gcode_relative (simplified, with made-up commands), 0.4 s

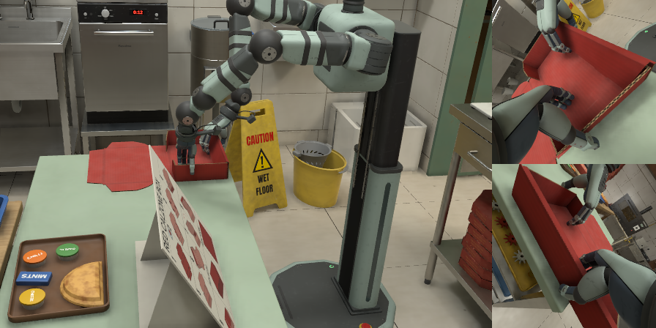R 457 -53 876, 0 -1 -100, 96 28 0, 30, tips 13 22 104, 17 65 105, 3 64 105, -10 60 102. L 559 105 888, -1 31 -95, -4 95 31, 77, tips 13 5 104, 17 -87 104, 3 -83 105, -10 -82 102. Base. Camera 742 1654 1674, -20 -88 -44, -98 20 5

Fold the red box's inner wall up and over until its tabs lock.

T1 G91 G1 X-2.5 Y1.3 Z-0.8 A-0.1 B-0.5 C-0.1 S9.9
T1 M100 (thumb) 0.9 5.2 -1.3
T1 M100 (index) 0.0 -5.1 -1.2
T1 M100 (middle) 0.0 -3.1 -0.6
T1 M100 (ring) 0.0 -1.4 0.0
T2 G91 G1 X-5.0 Y4.1 Z-9.5 A1.9 B0.4 C0.0 S73.2
T2 M100 (thumb) 0.2 -1.3 0.8
